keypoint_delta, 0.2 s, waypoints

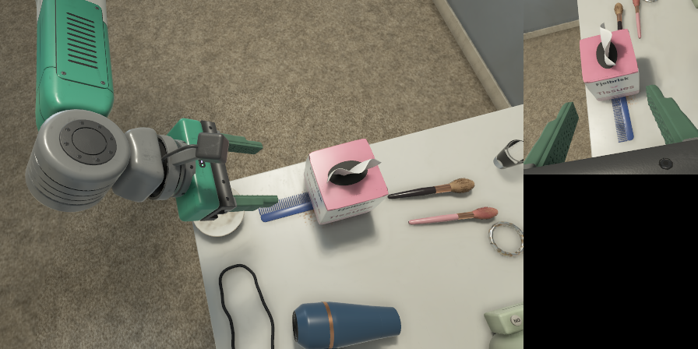R -25 425 156, 70 69 19, 26 0 -97, 70. Camera 684, -5 94 34, 100 5 0

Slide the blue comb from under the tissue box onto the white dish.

R500525500
